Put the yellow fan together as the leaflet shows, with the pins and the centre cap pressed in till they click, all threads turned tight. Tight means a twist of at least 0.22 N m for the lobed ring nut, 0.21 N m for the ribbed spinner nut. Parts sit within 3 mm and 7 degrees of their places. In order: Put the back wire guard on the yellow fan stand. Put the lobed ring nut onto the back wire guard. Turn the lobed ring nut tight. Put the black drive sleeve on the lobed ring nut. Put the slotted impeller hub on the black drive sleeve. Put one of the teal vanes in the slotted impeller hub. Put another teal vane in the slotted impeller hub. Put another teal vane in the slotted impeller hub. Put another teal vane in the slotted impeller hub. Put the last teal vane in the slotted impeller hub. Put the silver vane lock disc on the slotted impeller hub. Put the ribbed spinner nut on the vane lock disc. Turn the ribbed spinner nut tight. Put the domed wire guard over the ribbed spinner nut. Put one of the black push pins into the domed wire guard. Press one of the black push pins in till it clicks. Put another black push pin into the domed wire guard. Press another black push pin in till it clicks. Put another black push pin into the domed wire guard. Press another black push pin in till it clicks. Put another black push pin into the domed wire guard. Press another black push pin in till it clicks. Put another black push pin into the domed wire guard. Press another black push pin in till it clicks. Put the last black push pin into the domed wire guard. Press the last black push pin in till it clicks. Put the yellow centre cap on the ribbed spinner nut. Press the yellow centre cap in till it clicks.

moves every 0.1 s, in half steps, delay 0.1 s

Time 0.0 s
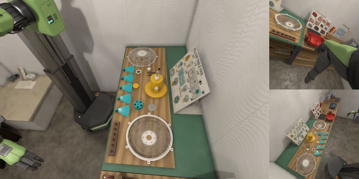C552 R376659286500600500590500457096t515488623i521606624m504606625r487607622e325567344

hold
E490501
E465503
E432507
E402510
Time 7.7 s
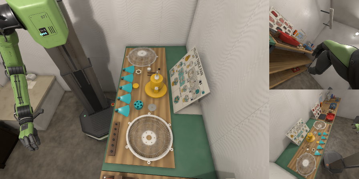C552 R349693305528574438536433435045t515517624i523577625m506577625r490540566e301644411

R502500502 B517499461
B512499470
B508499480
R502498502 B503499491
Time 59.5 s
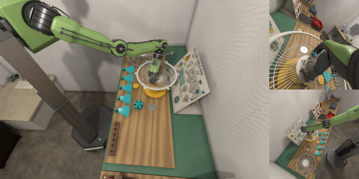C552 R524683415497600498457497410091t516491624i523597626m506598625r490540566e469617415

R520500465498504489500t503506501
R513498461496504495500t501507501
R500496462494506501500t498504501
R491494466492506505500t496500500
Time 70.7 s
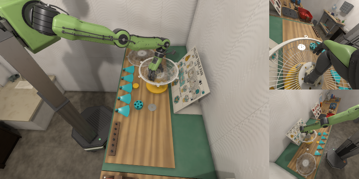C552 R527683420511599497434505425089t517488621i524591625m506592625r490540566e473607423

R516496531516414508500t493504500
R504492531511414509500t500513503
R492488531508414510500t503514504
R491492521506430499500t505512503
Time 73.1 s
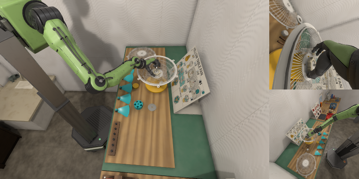C552 R527681432560579487544481588074t512502624i530591626m506590625r489543567e445628360

R499496494538486515500
R510506499503488495500r500499500
R519510500477484473500t503499501i499500500
R521512497463484462500t503498501
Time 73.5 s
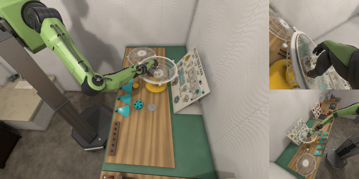C552 R523680431553583518534460585071t513505624i524590626m506590625r490540566e447619351

R525514497451504469500t503497501
R529514502446532487500
R528510504468564517500t501499500r500501501
R527510503496586540500t499501499
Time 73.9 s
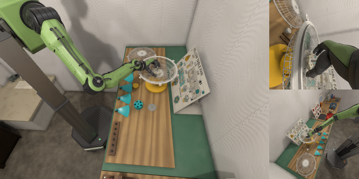C552 R528680431567572485536486592073t516502625i524591626m506590625r490539564e444627359

R525514497519596545500
R519516493533598540500r500501504
R510516488540596530500r500501504
R509502494542592520500r500500502
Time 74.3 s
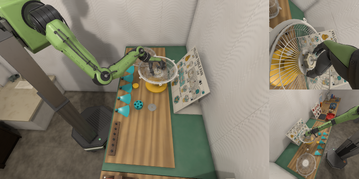C552 R530682430524591466588494547072t515504624i524591626m506590625r490541566e448635377

R503496495536576511500
R502498497526556504500r500499500
R500500496513532501500
hold
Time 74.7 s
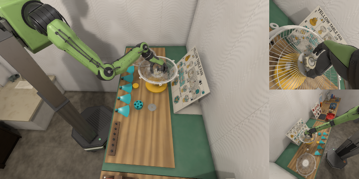C552 R530683430503598482600496497072t515503624i524591626m506590625r490540567e452635385

hold
hold
R500498500t500505500i500498500m500497500
Rt500506500i500496500m500495500
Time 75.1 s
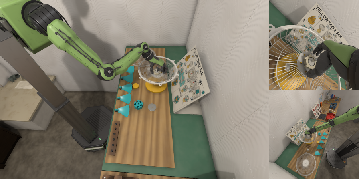C552 R530683430503598482600497495072t515504624i524591626m506590625r490540566e452635386

R500500500500500500500t500506500m500495500
Rt500505500i500496500m500495500
Rt500505500i500496500m500495500
Rt499505500i500496500m500495500
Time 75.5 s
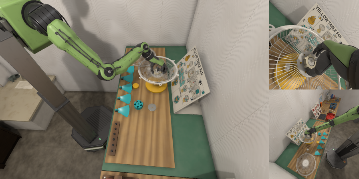C552 R530683429503598482600497495060t516510624i524586626m506584625r490540566e452634386

Rt499504500i500496500m500495500
Rt500499500i500496500m500495500
Ri500495500m500495500
Ri500495500m500495500
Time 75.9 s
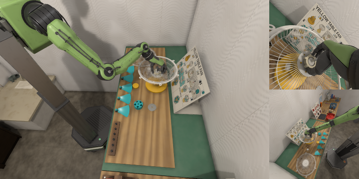C552 R530683430503598482600497495052t515512624i524581626m506578625r490540566e452635386

Ri500495500m500495500
Ri500495500m500495500
Ri500495500m500495500
Ri500494500m501500500
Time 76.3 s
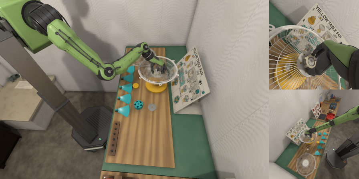C552 R530683430503598482600497495048t515511624i523576626m506573626r490540566e452634386

R500500500i500494499
Ri500494499
Rt500505500i500498499m500497499
Rt500512499i499495499m499494498r500500498
Rt501519498i499492498m499491497r500500497
Rt501520497i499490498m499491497
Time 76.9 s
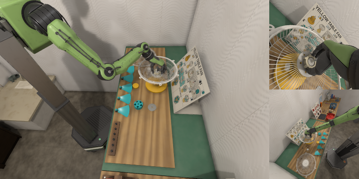C552 R531683429503598482600497495044t516512624i524570625m507572625r490540566e452634386

R500498500503502499500t501520497i499489498m500490497r500500497
R499498497513526499500r500500497
R500498496524556499500
R499498494532572499500t501517498i499491498m500492498r500500497
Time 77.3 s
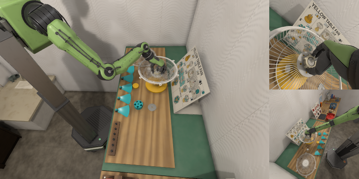C552 R530683429502599486599497488041t515514624i524569625m506571625r490540562e452634386

R499498494531574496500t502515498i499493498m500493498
R500496496525574497500t504518498i499492498r500501497
R501496498521574501500t505521497m499492498r500501497
R502496501515562502500t506523497
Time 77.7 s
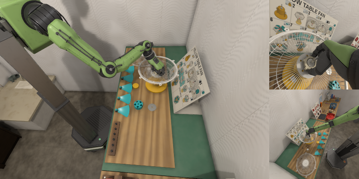C552 R530683428502600508575504434041t512512624i523567625m507569624r490541558e454634390

R503494502508546503500r500501498
R505494503505526503500t508523496m500494499
hold
Rt509523496r500502499
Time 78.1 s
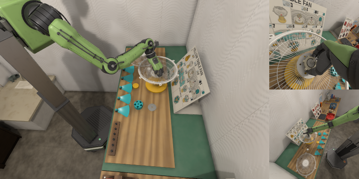C552 R529683428503599513554509416041t511512624i523566625m506568624r490542556e456633396

hold
R508494505t507519498i499495499m500496499r500501500
Rt502507500i500498500m500499500r500499501
Rt499500500i500501500m500501500
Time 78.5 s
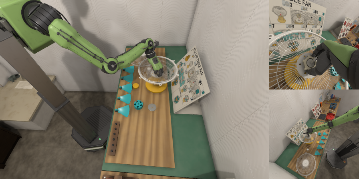C552 R529683428503599513553509416041t512511624i523567625m506568624r490543555e456633396

Rt499498500i500502500m500502500
Rt500498500i500504500m500503500
Rt501497500i500505500m500504500
Rt503492499i500516500m500514500r500499504
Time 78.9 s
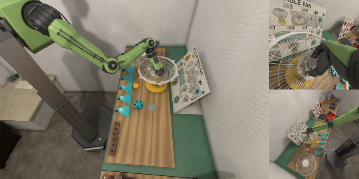C552 R530682429503599513553510416047t510508624i523569625m506571625r490542556e457632397

Rt505488499i500519500m500518500r500499505
Rt503493500i500516500m500515501r500499505
Rt502501500r500499505
R500500500500496500500i500503500r500499505
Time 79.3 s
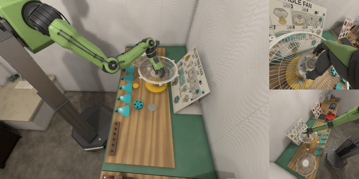C552 R530682429503599513553510416074t514498624i523587625m506587625r490541561e457632397

R498500506497470498500
R496498514492438495500t500502500
R495498511483422496500
R497498508477420499500
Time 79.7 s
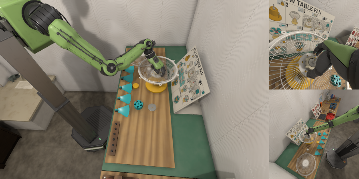C552 R530682430502599511571506430072t515503624i524590625m506590626r490540566e455634393

R502500508470420502500
R501502510467422503500
R499504509471434501500
R497506508479452499500
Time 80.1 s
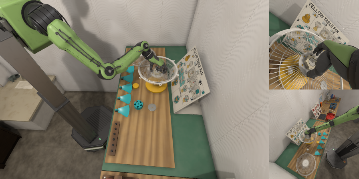C552 R530682431501599487599497487072t515503624i523590625m506590626r490540566e452635387

R498504503488474500500
R499502502496490500500
hold
hold
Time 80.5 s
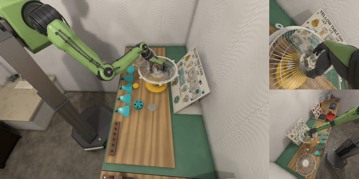C552 R530683431505598480600496505072t515503624i523590625m506590626r490540566e451635386

Rt500505500i500496500m501497499
Rt500507500i500495500m501495499
Ri500495500m500495500
Rt500506500i500495500m500495500
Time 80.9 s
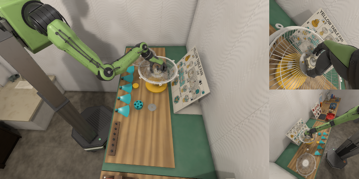C552 R530683431505598480600496504063t515508624i523586625m507586625r490540566e451635386

Rt500505500i500495500m500495500
Rt500505500i500495500m500495500
Rt500504500i500495500m500495500
Rt500504500i500495500m500495500
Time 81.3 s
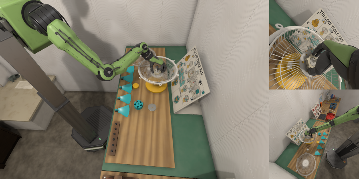C552 R530683431505598480600496504052t515513624i523580625m506580625r490540566e451635386

Rt500504500i500495500m500495500
Rt500499500i500495500m500501500
Ri500495500m500501500
Ri500495500
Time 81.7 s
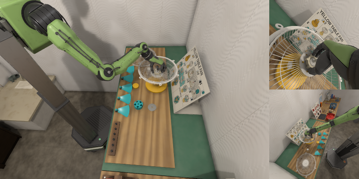C552 R530683431505598481600496504047t514515624i523575625m506579625r490540566e451635386

Rt501503500i500499500m500498500
Rt501511499i500496499m500494499r500500498
Rt502518498i499493498m500491498r500500497
Rt502519497i499491498m500491498
R498498499500502500500t502519497i499490498m500490498r500500497
R498498499509520501500r500500497
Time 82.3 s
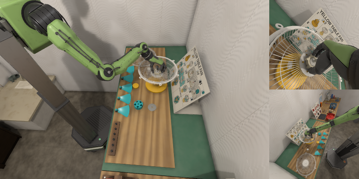C552 R530683431505598481600496504044t514517624i524573625m507578625r490540563e451635386

R501498498519540500500
R499498497523550501500m499489498r500500497
R499498497524550499500
R499498497520542499500
